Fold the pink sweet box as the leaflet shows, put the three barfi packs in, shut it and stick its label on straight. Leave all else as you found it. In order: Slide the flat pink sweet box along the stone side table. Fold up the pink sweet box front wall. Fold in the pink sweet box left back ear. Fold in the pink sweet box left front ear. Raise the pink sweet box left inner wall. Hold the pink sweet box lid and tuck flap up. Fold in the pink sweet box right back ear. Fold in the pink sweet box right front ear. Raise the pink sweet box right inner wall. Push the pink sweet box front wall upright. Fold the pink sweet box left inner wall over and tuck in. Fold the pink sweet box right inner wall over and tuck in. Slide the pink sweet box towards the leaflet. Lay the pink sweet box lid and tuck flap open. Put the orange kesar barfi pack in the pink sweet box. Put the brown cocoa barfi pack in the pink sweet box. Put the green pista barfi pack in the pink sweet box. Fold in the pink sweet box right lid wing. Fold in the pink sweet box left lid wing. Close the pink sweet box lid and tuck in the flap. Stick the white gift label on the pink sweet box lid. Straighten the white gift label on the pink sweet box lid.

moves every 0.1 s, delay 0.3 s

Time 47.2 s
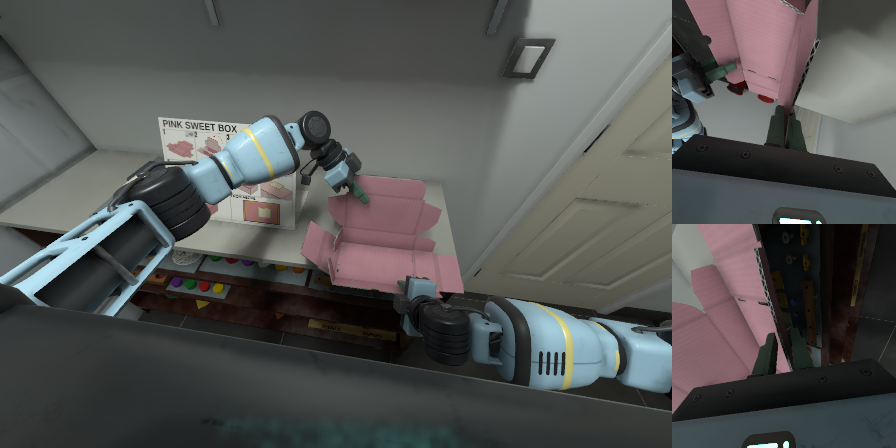C549 R541639319493571570489569429019e618583264 L521606363562576480517513598003e435563318 E509549

R524477508493501506500e524469490
R532486530493501508500
R537489542493501510500
R540491546492501510500
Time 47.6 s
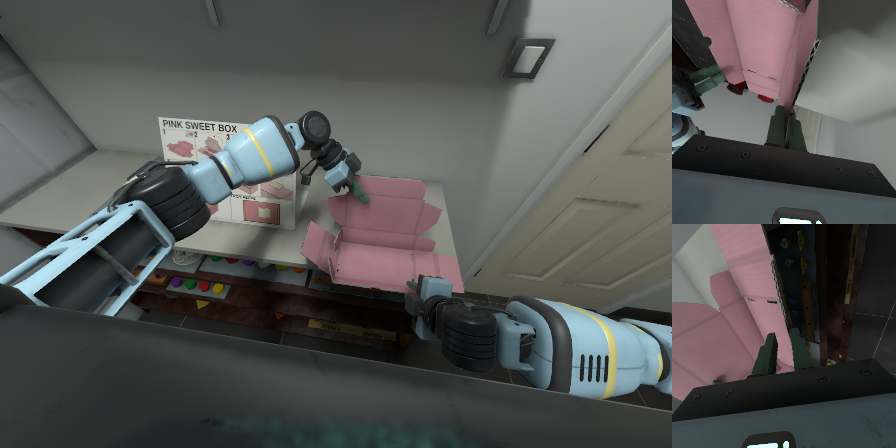C548 R547628316490575566485564425020e626575260 L521606363562576480517512598003e435563318 E509549

R541491548492502510500
R540490548493502510500
R540490549493502511500
R532492539495502509500
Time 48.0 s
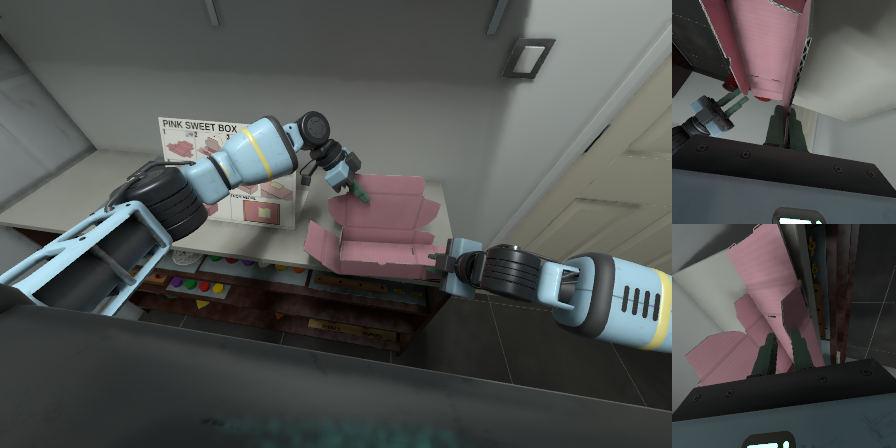C549 R563625334480580556475551418020e633563256 L521605364563576483513511599004e433563318 E509549

R516494519
R503498503500500501500
hold
hold
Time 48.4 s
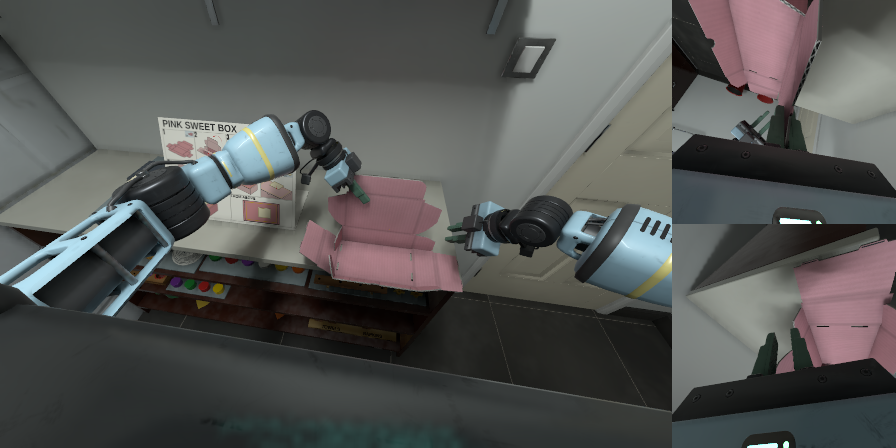C549 R576621349471581551468542415019e633559258 L520605363562576480517512598003e435563318 E509549

hold
R500501500
Re500496502
R500501500
R500501500
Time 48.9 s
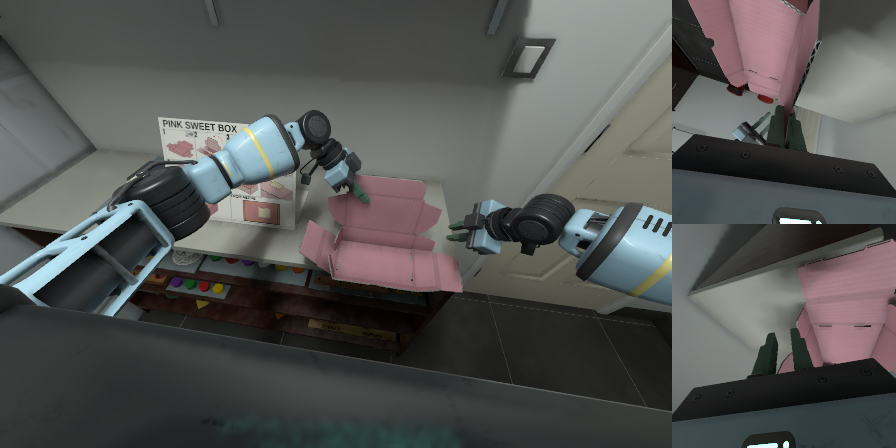C549 R576621349471581551468542415019e633559258 L521605363562576480517512598003e435563318 E509549

hold
hold
hold
R495514509500500500480
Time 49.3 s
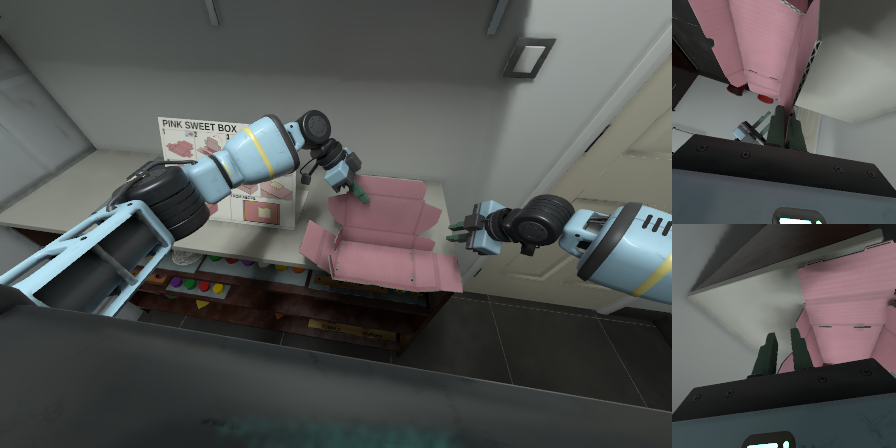C549 R576621349471581551468542415019e633558258 L521605363562576480517512598003e435563318 E509549

R490527518
R487531520
R488527515
R489519500500501499500
R489510486
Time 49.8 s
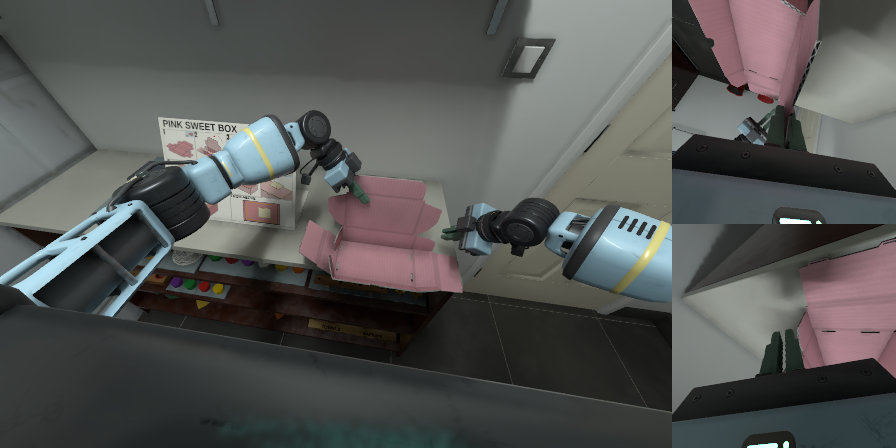C549 R573629354471581551468542415000e627563264 L521605363562576480517512598003e435563318 E509549

R486503477
R482500472
R474499475
R468499483
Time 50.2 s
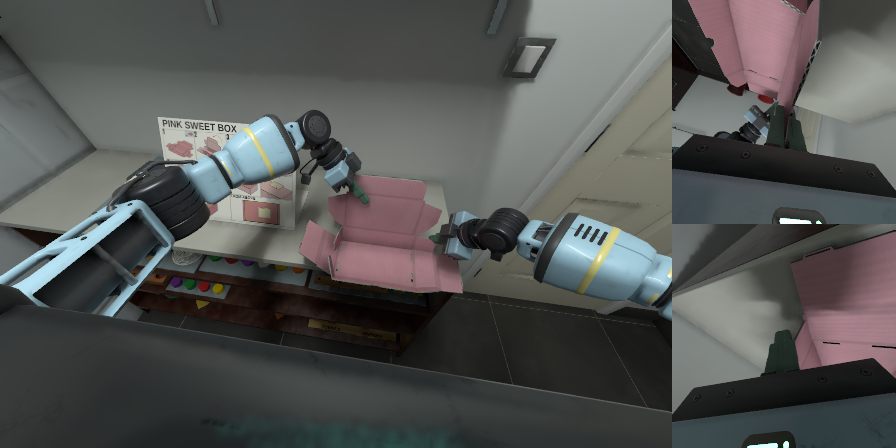C549 R568636353472581551467542415000e626566264 L521605363561576480517512598003e435563318 E509549

R464499496
R466499507e481505520
R477491507e487497515
R490482500
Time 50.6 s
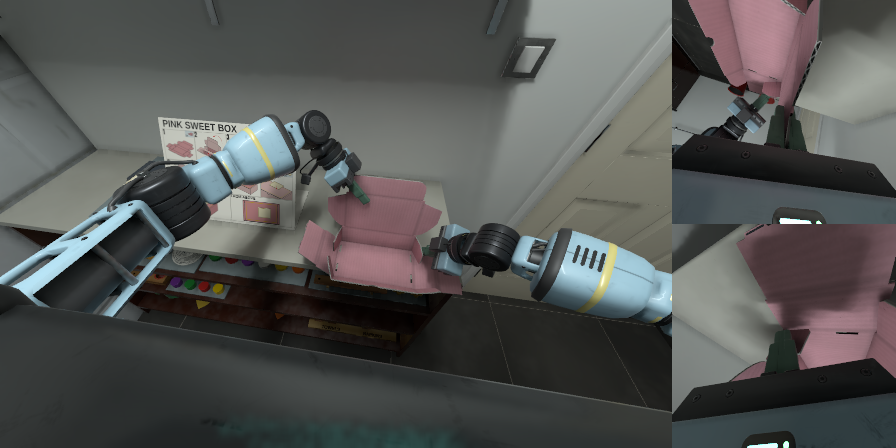C549 R556635344472581551467542415000e624570265 L520605363561576479518513598003e435563318 E509549

R503477484499499501500
R513477469498499501500
R518485457497499501500
R520495451495498501500
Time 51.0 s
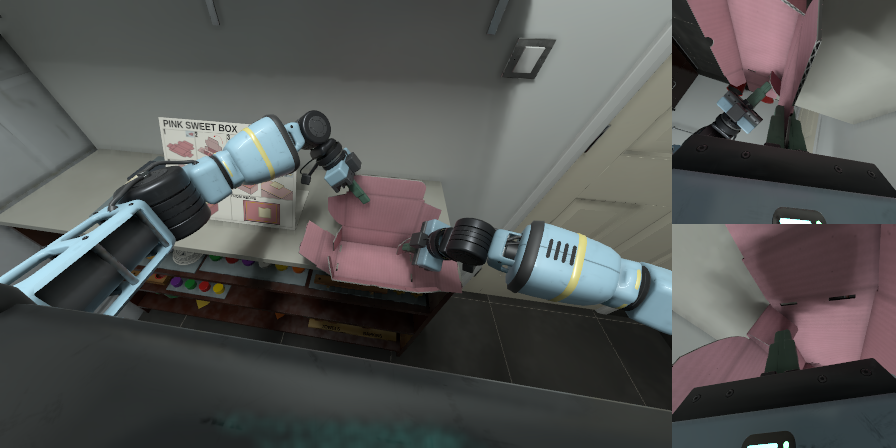C549 R548631345472581551467542415000e623567268 L521606363562576480517512598003e435563318 E509549

R521503448495498501500
R520508450497498500500
R516517457498499500500
R510525468
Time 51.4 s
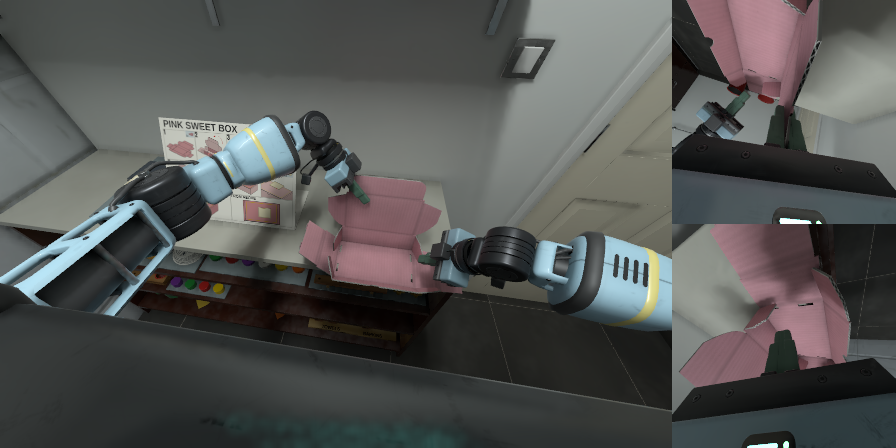C549 R556625326470583546469537412000e635563253 L521606363562576480517512598003e435563318 E509549

R501529489e500508497
R495526509
R496511523
R498496529
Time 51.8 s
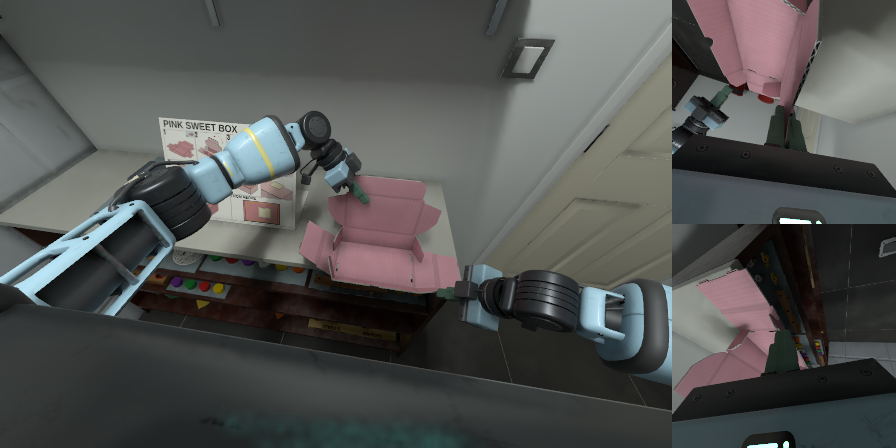C549 R561634309469585544469535411000e638565243 L521606363562576480517512598003e435563318 E509549

R494489531
R487488529
R477490524
R469495517
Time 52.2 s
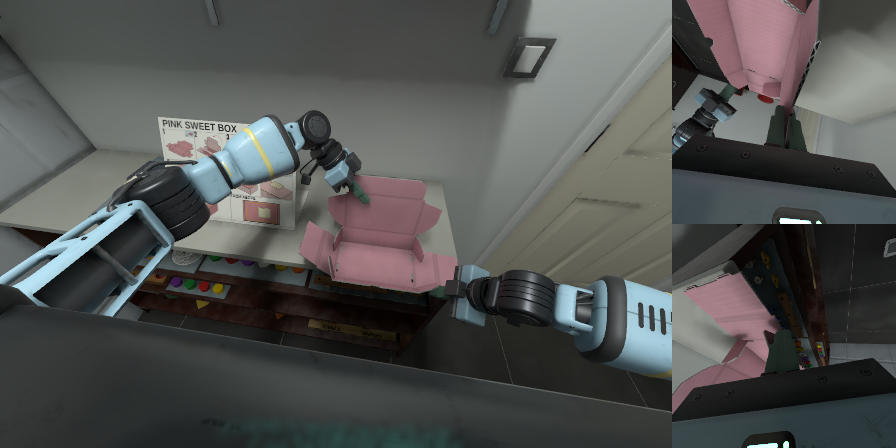C549 R560636319469585543469534411000e634566251 L521605363562576480516512598003e434563318 E509549

R468500505
R474498496
R492484493502500499500e500494503
R510471493505501497500e511484492
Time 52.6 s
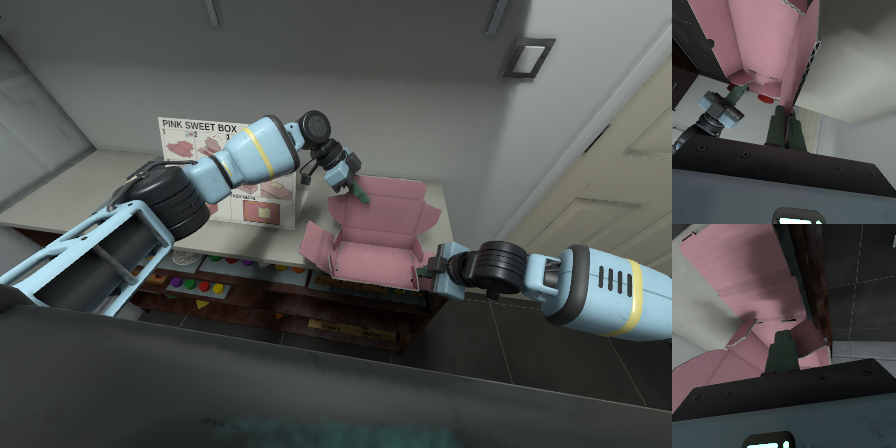C549 R549633328469585543470534411000e627569262 L521605363562576480517512598003e435563318 E509549

R524480486512504491500
R530495479519506486500
R532504474521507484500
R531503474522508483500
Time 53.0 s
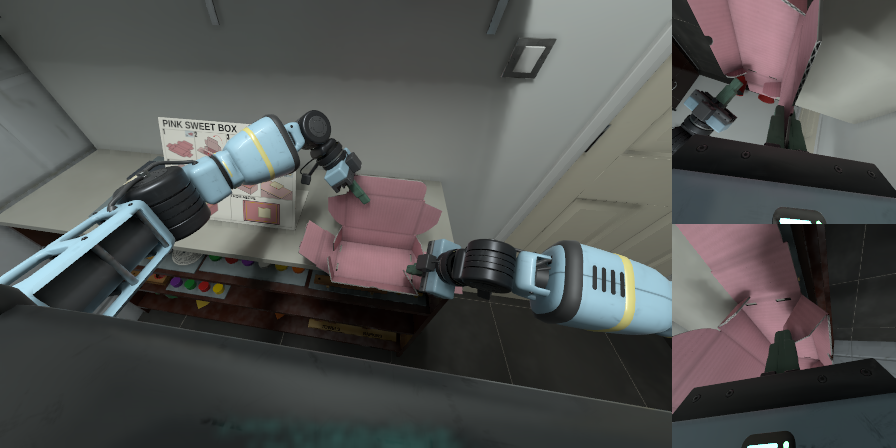C549 R548625325473583549470541414000e630566259 L521606363562576480517512598003e435563318 E509549

R524502479518507487500
R511500490510503494500
hold
R500501501500500499500
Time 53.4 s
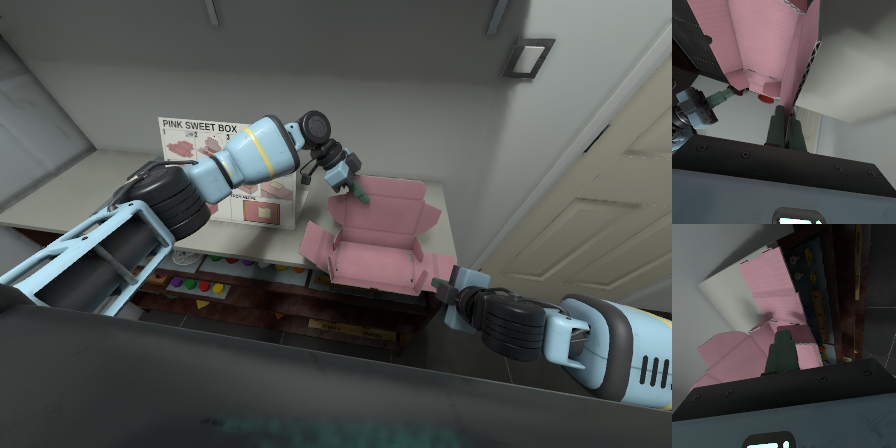C549 R561626314498567574475571435000e634573247 L521606363562576480517512598003e435563318 E509549

hold
hold
hold
R500500500
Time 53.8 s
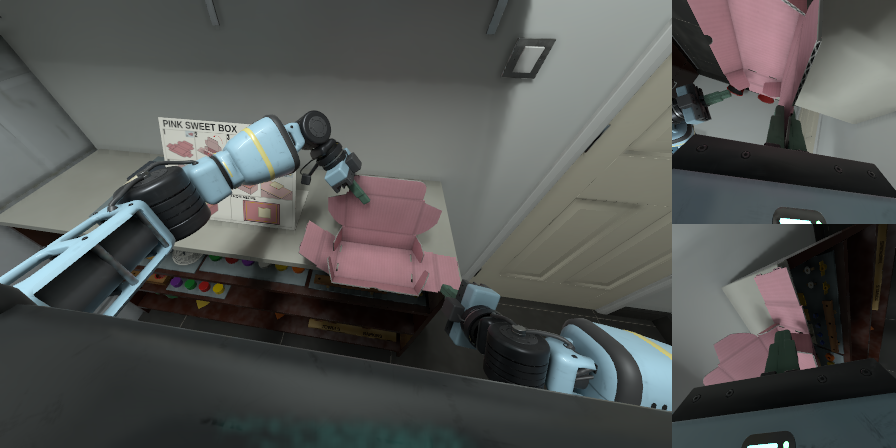C549 R563626312501563578476576439000e634574246 L521606363562576480517512598003e435563318 E509549

hold
R500499500
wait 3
R506509500510498497535
R512517500520496494500
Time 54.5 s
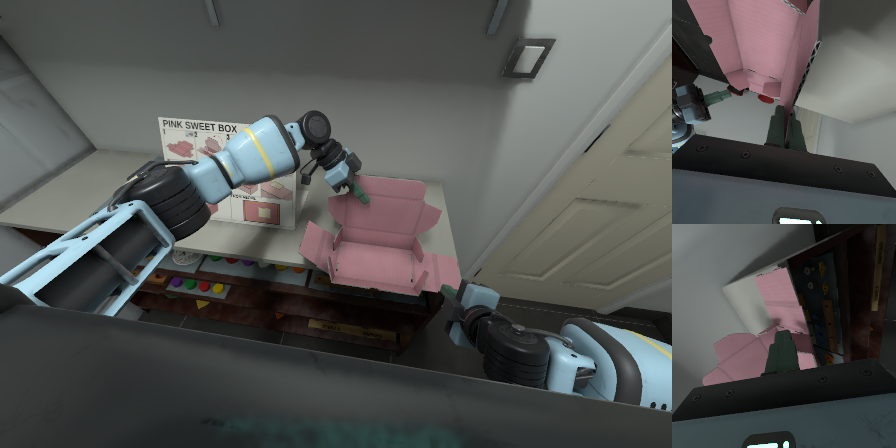C549 R563626312501563578476576439000e634574246 L521606363562576480517512598003e435563318 E509549

R514521498523494493500e501514480
R513520498524493493500e498514484
R512520498525493493500e495516491
R511520498525494493500e491518497
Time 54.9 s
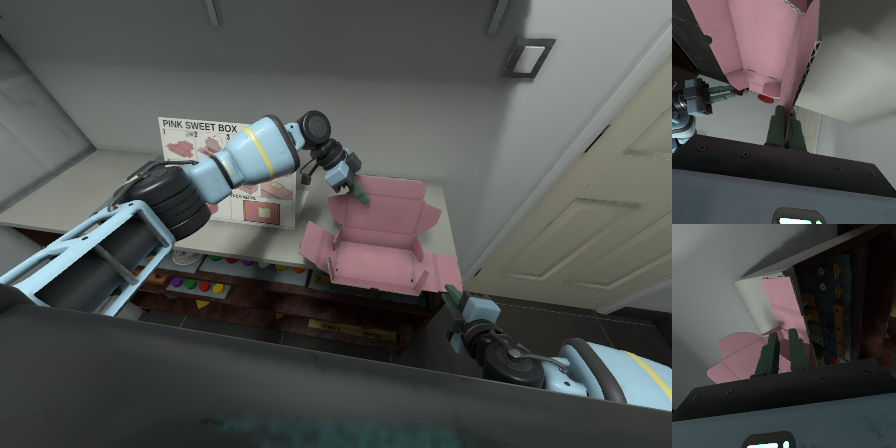C549 R567632312501543590485589457028e634578240 L521606363562576480517512598003e435563318 E509549

R510519501523494493500e488520501
R506512509517495495500e489515505
R502506516509497498500e491510509
R500501522504499499500e493505511
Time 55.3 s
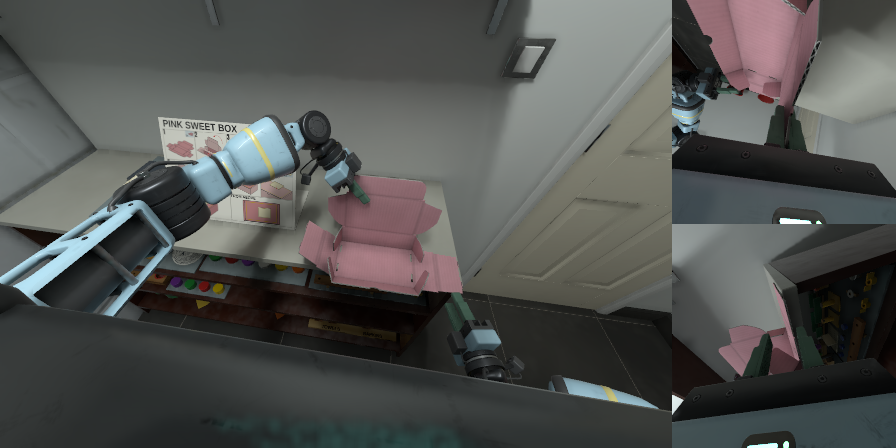C549 R572641312495508600498600492035e630586238 L521606363562576480517512598003e435563318 E509549

R499500523e494502511
R499500515
hold
hold
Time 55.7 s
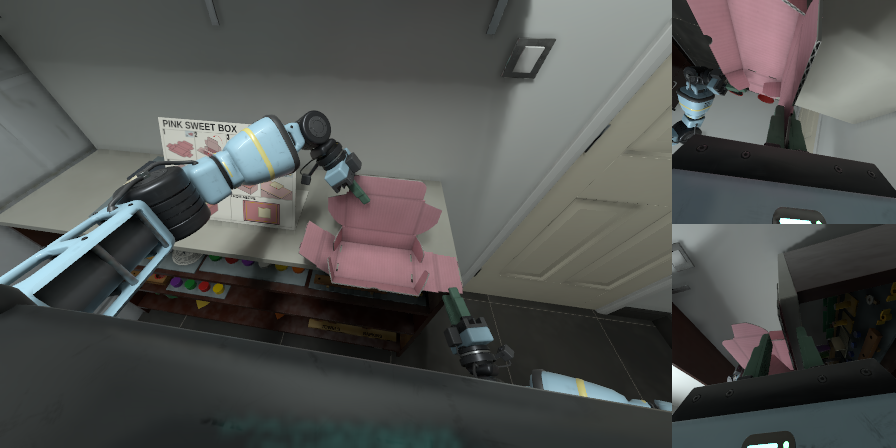C549 R573643321492499600500600501035e627589242 L521606363562576480517512598003e435563318 E509549

hold
R500500500500500500465
hold
hold
hold
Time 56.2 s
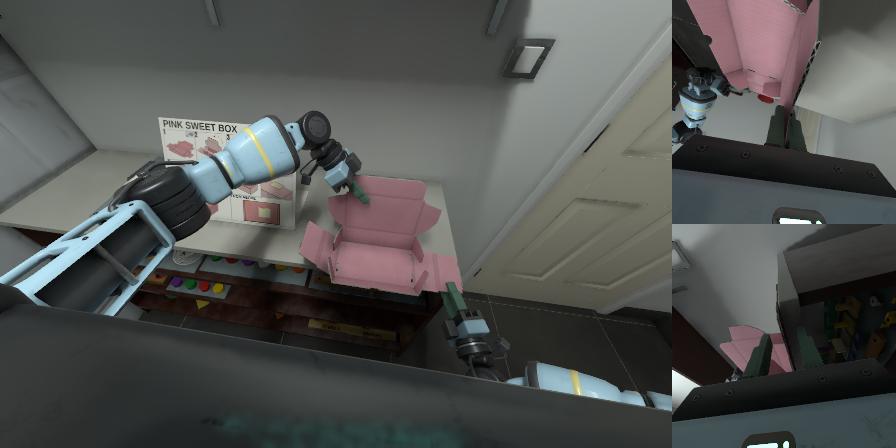C549 R572643322492500600500600500035e627589243 L521606363562576480517512598003e435563318 E509549

hold
hold
R499494500499500492500
R497485501496500479500
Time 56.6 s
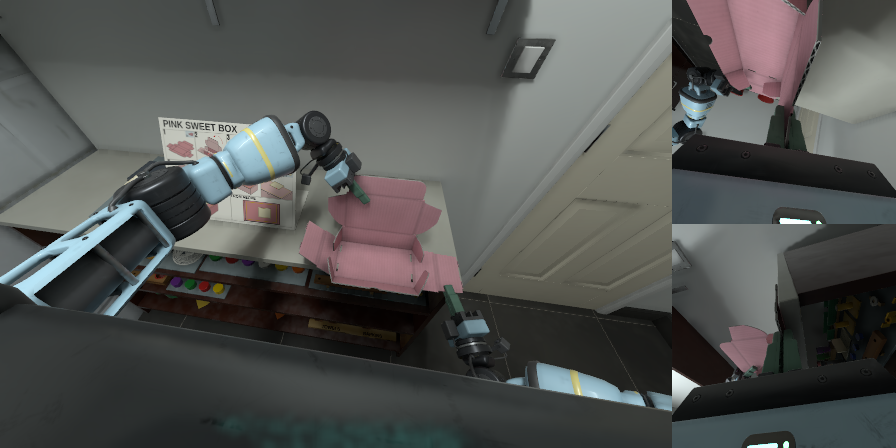C549 R572643322492500600500600500002e627589243 L521606363562576480517512598003e435563318 E509549

R494478501495500470500
R492477502495500467500e507484507
R489478502495500467500e503487511
R487479503495500466500e499491514
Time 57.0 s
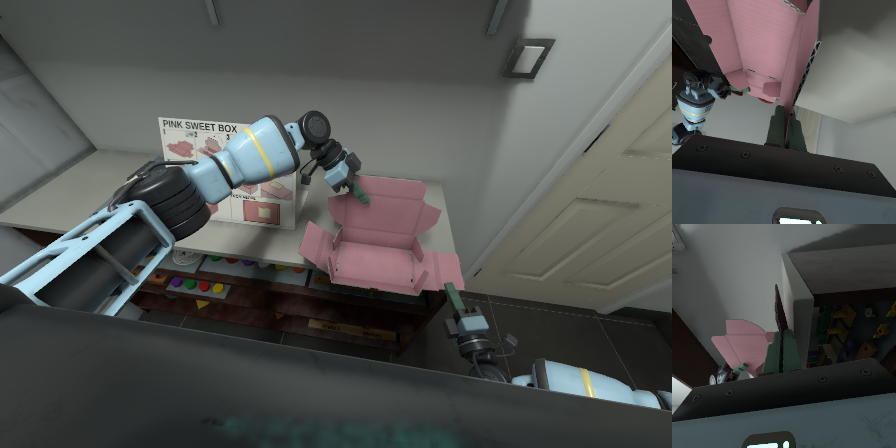C549 R571637322494507600527596495002e630584242 L520606363562576480517512598003e435563318 E509549

R485481504495500467500e495495517
R482483504495500467500e490498522
R480486504495500467500e485501527
R478489504495500466500e481503530
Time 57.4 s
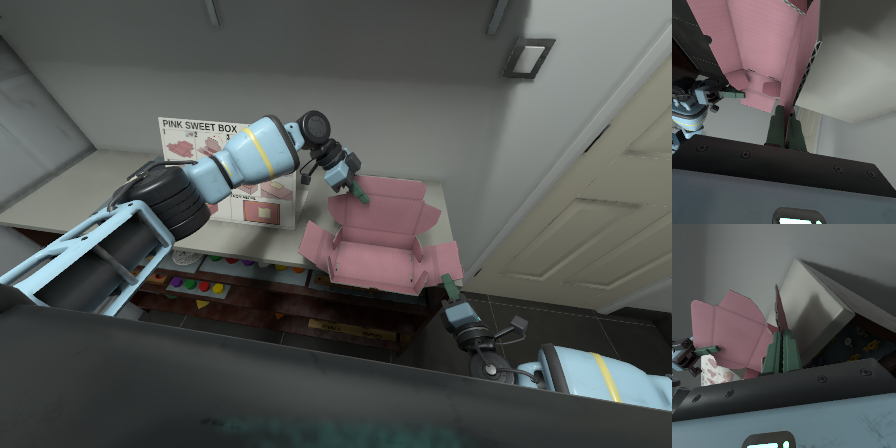C549 R566628323500518598570570488002e630580248 L521606363562576480517512598003e435563318 E509549

R477491504495500466500e476505532
R476494505495500467500e471506533
R476497505495500467500e467506533
R475500505495500466500e463506533
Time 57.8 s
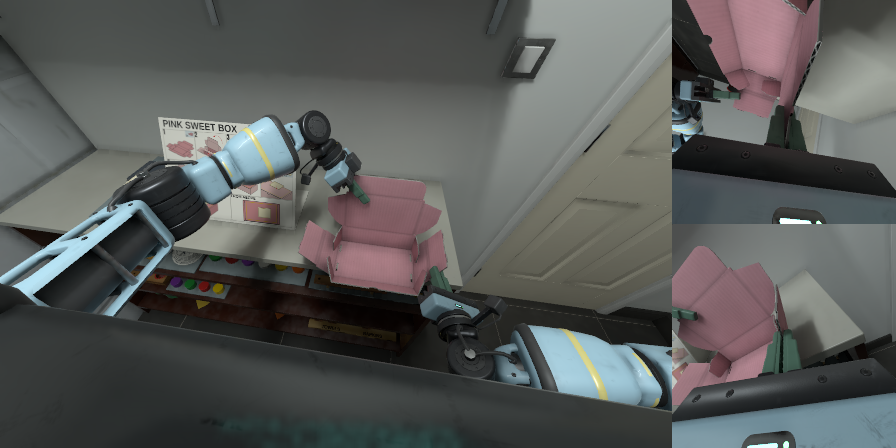C549 R557623324511524597595525484002e622581261 L521606363562576480517512598003e435563318 E509549

R480501504496500474500
R489500502499499488500
hold
R498500501501499501500
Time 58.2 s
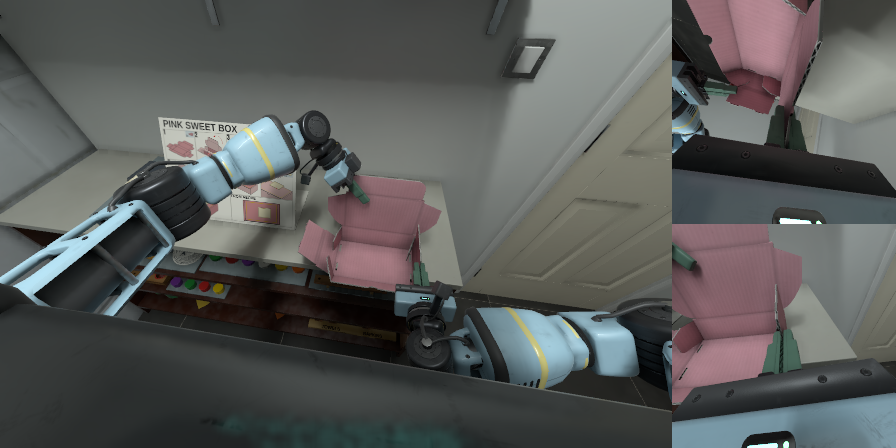C549 R548623326523524594596478483002e609583274 L520606363562576480518512598003e435563318 E509549

hold
hold
R498500501501499501534
hold
hold
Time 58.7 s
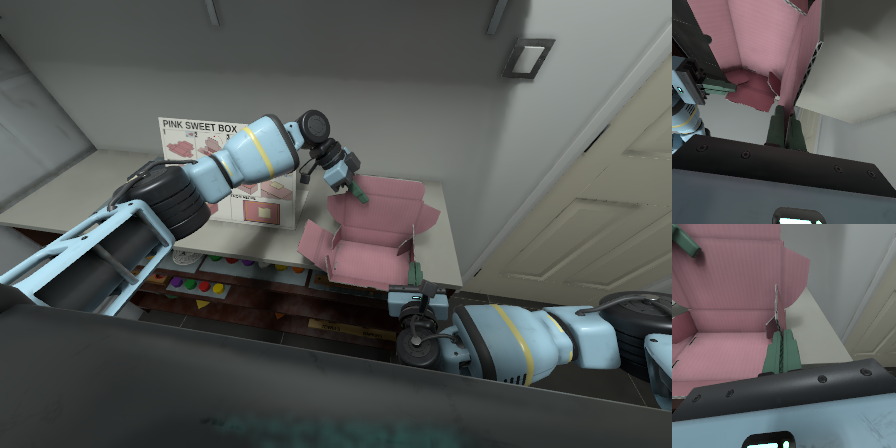C549 R548623326523524594595475483002e608583274 L520606364561576480518512598003e435563318 E509549

hold
hold
R500500501
R501498493501500504500
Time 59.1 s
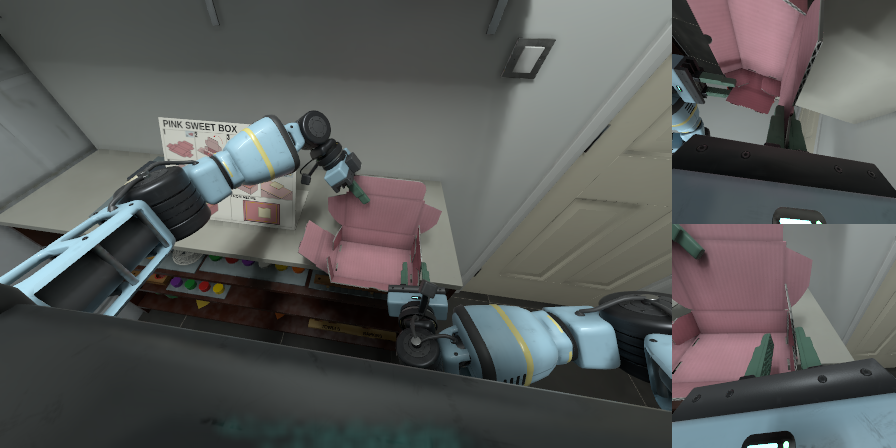C549 R547623326522523595596476484036e608583274 L521606363562576480517512598003e435563318 E509549

R504494479502500510500
R508499474498500515500
R511510480491501518500
R509514490490501514500
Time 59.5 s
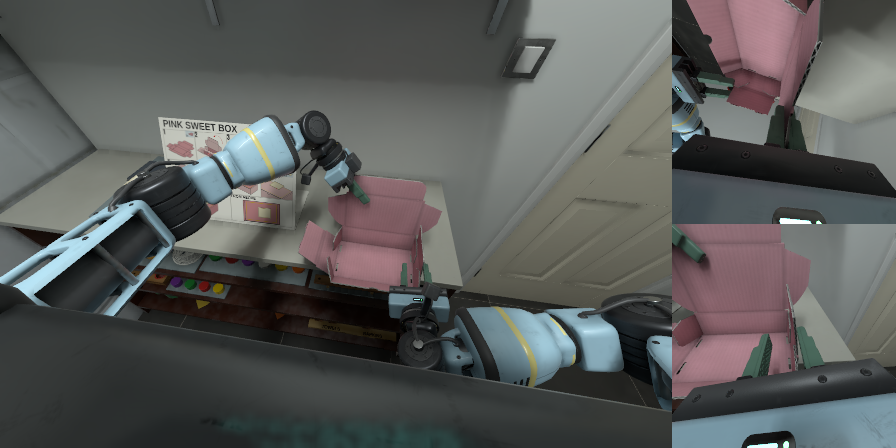C549 R548621322520523595597483483036e610584272 L521606363562576479518512598003e435563318 E509549

R505508497
R501502500498500501500
hold
R500500500500500500500
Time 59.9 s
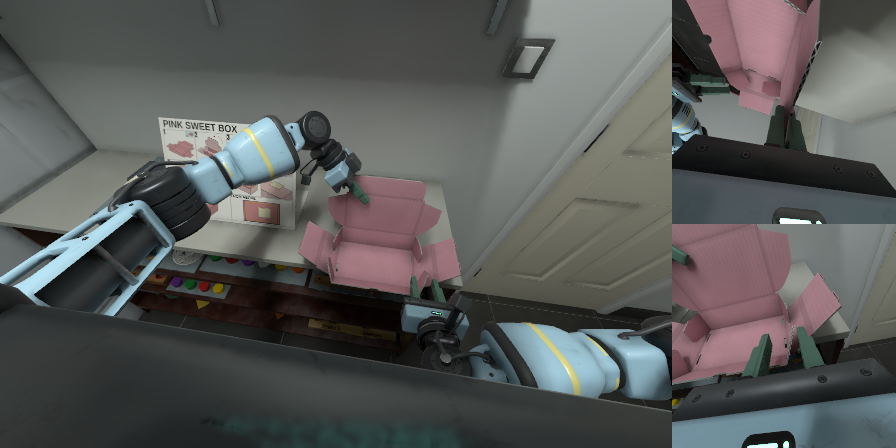C549 R551625316516537592599500483036e617583265 L521606363562576480517512598003e435563318 E509549

hold
hold
hold
R503508515502500499500
R505515530504500499500e495498507
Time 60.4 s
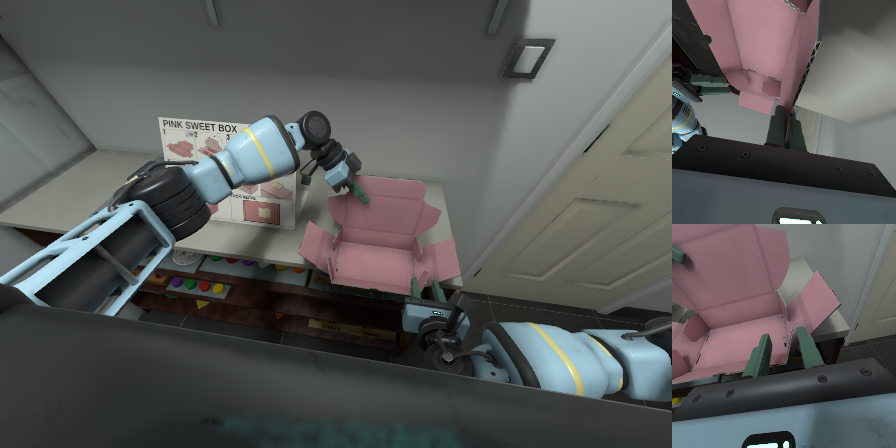C549 R551625316515537591599500483036e617583265 L521606363562576480517512598003e435563318 E509549

R505516535504500500500
R505514533502500500500
R505508527499500500500
R504502522495500501500
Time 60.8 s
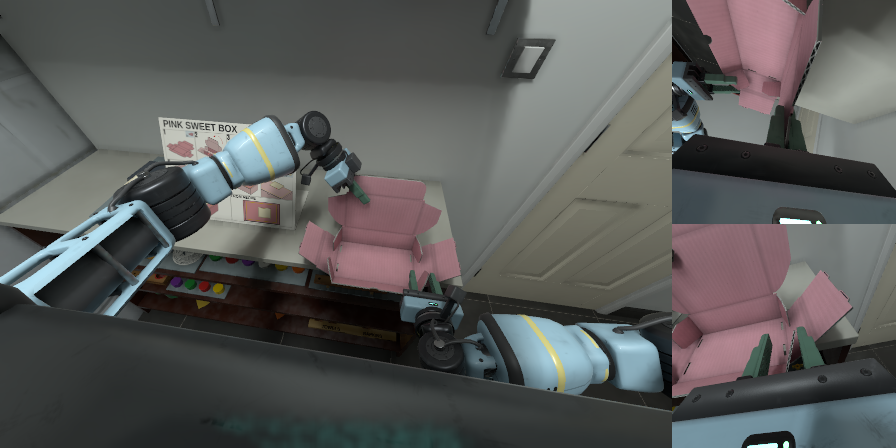C549 R553630327516533593599500483036e615583267 L521606363562576480517512598003e435563318 E509549

R503501518490500502500
R503503516488500502500
R503503510492500501500
R502502504
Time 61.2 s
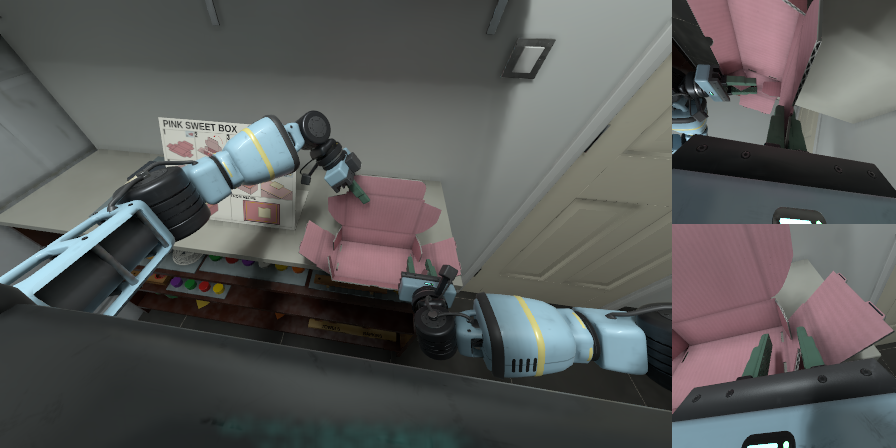C549 R555633337515540590599500483036e615580270 L521605364562576481517511598003e435563318 E509549

hold
R501501501
R501501501500500500477
hold
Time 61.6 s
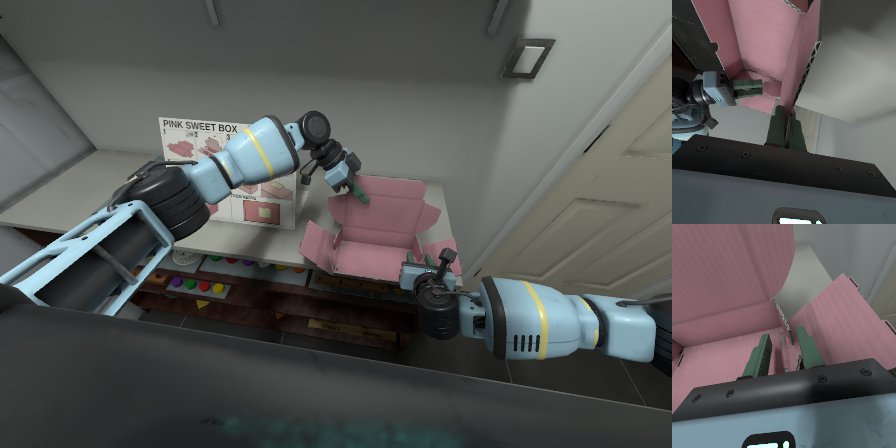C549 R555633339514547587599500484036e616578271 L521606363562576480517512598003e435563318 E509549

hold
hold
L500501499500500500500
R500501503 L499501495503500500500
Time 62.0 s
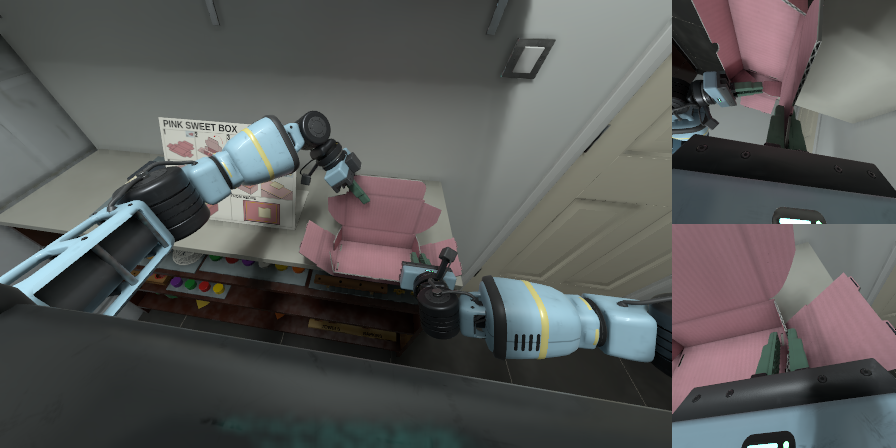C549 R555633339514547587599501484013e616577271 L521606363562576480517512598003e435563318 E509549

R498501505499501500500 L499501491507500499500
R498502506 L498501489509500499500e477500498
R498502507499500500500 L498501489508501499500
R500502508 L498501489508501499500
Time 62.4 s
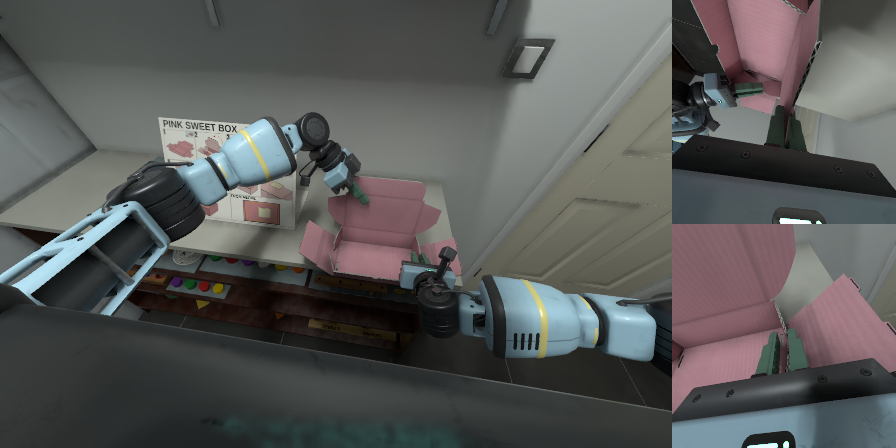C549 R555633340514548587599501484013e616577271 L520605362563576484516508598003e432564318 E509549

R501502508 L498501489508501499500
R501502505500500499500 L499501493
hold
hold
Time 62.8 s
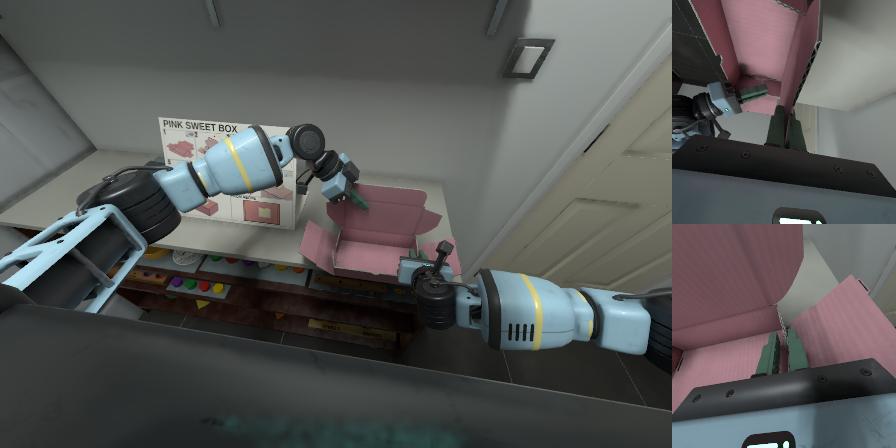C549 R554633343514550586599501484013e615577273 L519605357565576496516492598003e421564316 E509549

hold
R500501501500501500487
hold
R500501501 L500501499
hold
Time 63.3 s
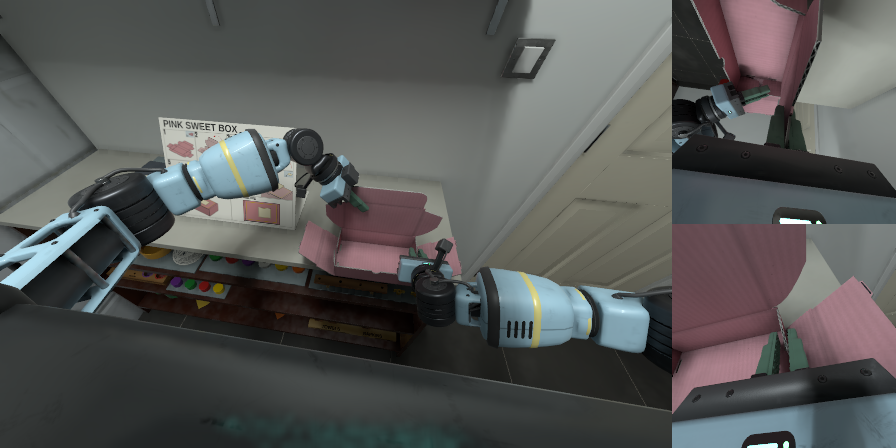C549 R554634344514550585599500484013e614577273 L519605356565576496516491598003e420564316 E509549

hold
hold
L500501500500501500539
hold
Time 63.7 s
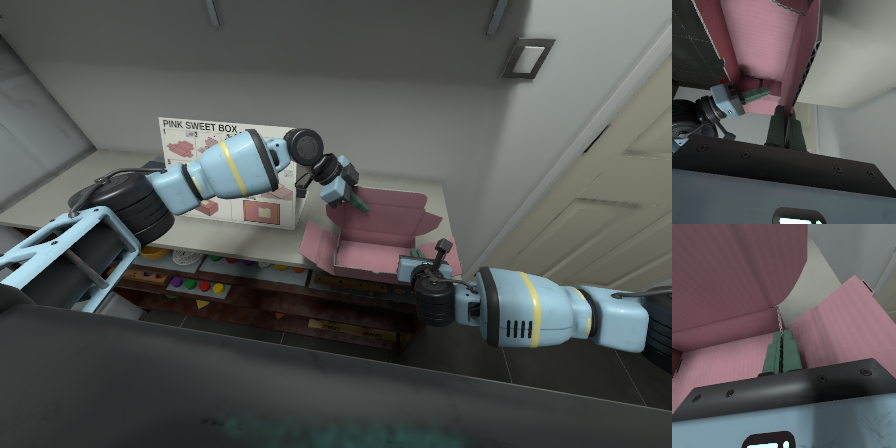C549 R554634344514551585599501484002e614577273 L519605356565576496516491598003e420564316 E509549

hold
L500499500499500500500
hold
hold
L490496504503494502500
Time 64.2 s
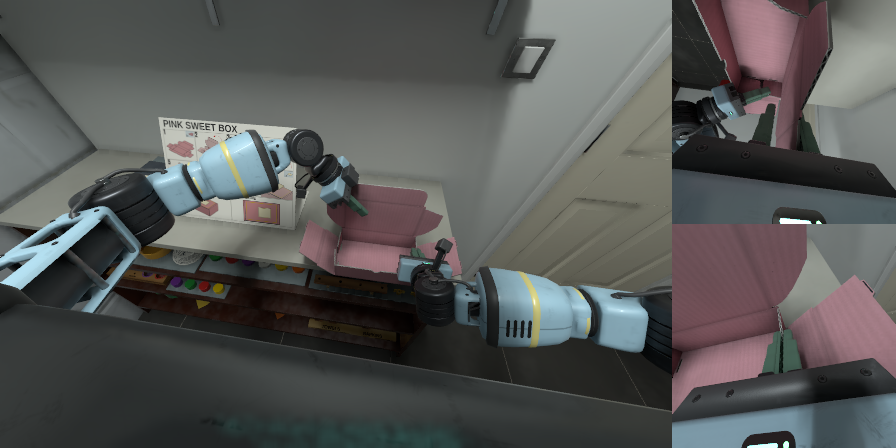C549 R554634344514551585599500483002e614577273 L519606356565576496517491598039e420565316 E509549

L471489510508483504500
L459486509510474504500
L459490502508472503500
L467499492504471501500
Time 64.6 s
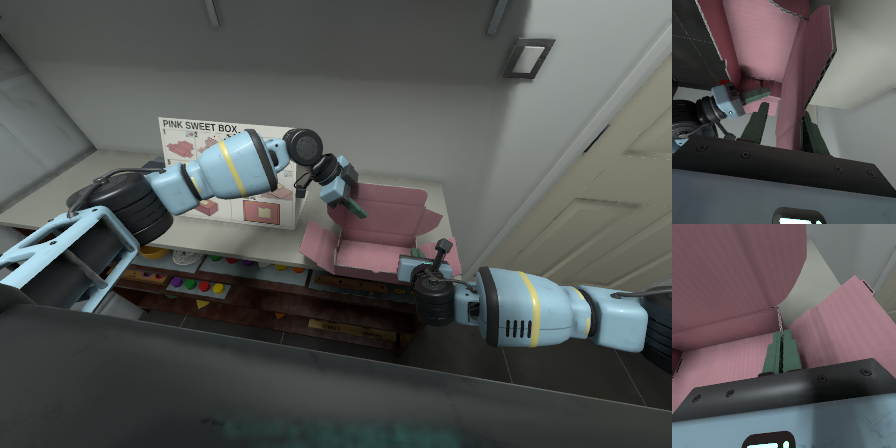C549 R554634344514550585599501483002e614577273 L516604357563578503510488599042e413562314 E509549

L475506484501470499500
L480511478499470497500
L481513475498470495500
R501501502 L481514474498469494500
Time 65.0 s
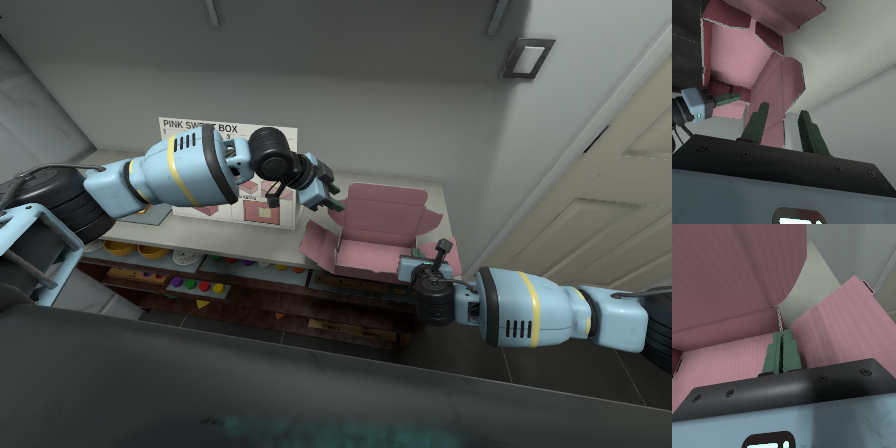C549 R554634344514550585599500483002e614577273 L500601356552578536469478592042e399559309 E509549

R501501506 L482515474498469495500
R502501510 L484518475497470494500e504521495
R502501512 L486523476497470493500
R502501511 L488528477496471493500
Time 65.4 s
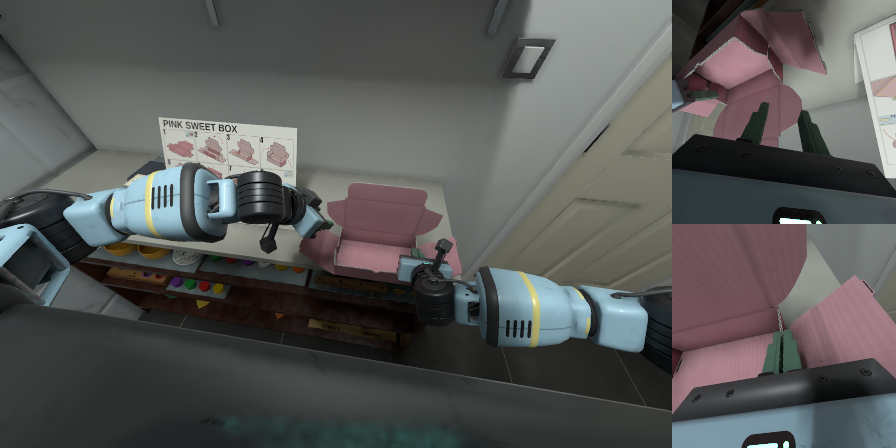C549 R555634344514550585599500483002e614577273 L491606345536575555429483569042e396568305 E509549

R502501511 L490531478495471492500
R502501508e498497504 L493525483496478493500
L497513492498489497500
hold
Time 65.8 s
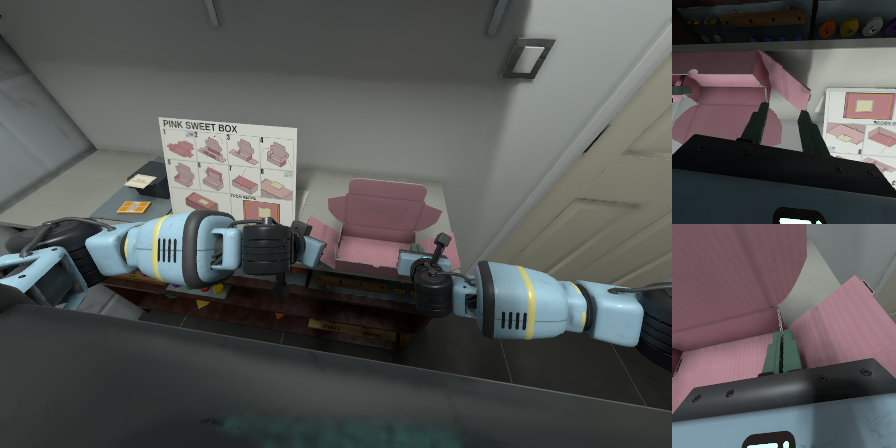C549 R555634349514550585599500483002e613576274 L485617334517576563405495532042e400581301 E509549

hold
hold
hold
hold
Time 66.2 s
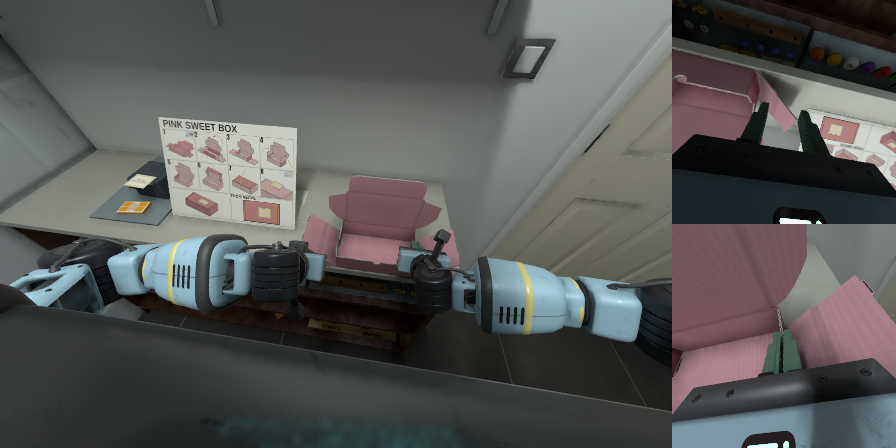C549 R555634350514550585599500483002e613575275 L484622331511577563401500517042e401584300 E509549

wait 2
L501499501
hold
L500500500
hold
L496501502
L477505512501500500500e475490490
